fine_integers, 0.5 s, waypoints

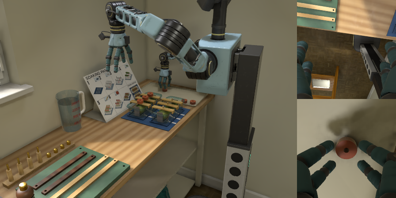R 513 -496 46, 0 0 -100, -10 -100 0, 36, tips 19 -26 131, 19 26 131, -19 26 131, -19 -26 131. L 384 339 465, 0 0 -100, 0 -100 0, 112, tips 19 66 131, 19 -66 131, -19 -66 131, -19 66 131. Base. Camera -217 1338 824, 39 -83 -41, -91 -42 -2
51316,-49587,4580,-31361,1526,2,3561,1902,-2577,13052,1857,2604,13108,-1857,2627,13126,-1857,-2615,13121,38433,33914,46545,31412,13,-23,11170,1858,6609,13105,1857,-6615,13101,-1857,-6614,13101,-1857,6610,13103,0,0,0

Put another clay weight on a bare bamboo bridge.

51355,-49613,2180,-31410,1680,40,3625,1905,-2597,13056,1857,2659,13047,-1857,2577,13069,-1857,-2582,13064,38472,33894,46539,31403,9,-29,11170,1858,6608,13105,1857,-6615,13101,-1857,-6615,13101,-1857,6610,13103,1,0,-2
